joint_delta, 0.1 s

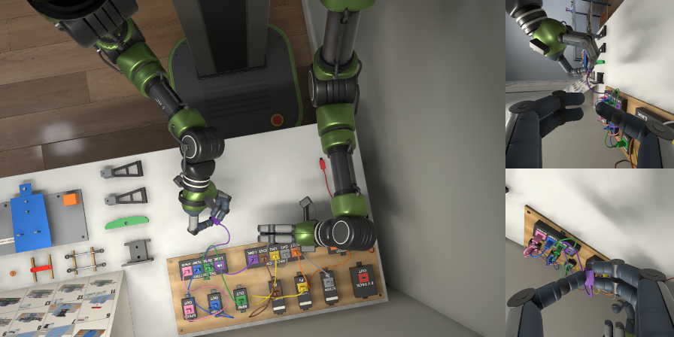R joints -28 -18 127 -48 -67 -93, 475 -112 115, 55 18 -81, -62 74 -26, 7, tips 0 -13 128, 12 12 130, -12 11 130. L joints -5 15 92 37 -104 -86, 522 -13 150, -16 -95 -25, 9 24 -97, 14, tips 0 16 130, 12 -15 130, -12 -15 130. Torso joints 646. Base. Camera 461 -22 1401, -7 2 -100, 17 98 0

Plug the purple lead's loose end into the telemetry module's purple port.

R483509467457578560493t500506497i500493497m500494497 L461493495495533524501t500500500i500500500m500500500 B500500500
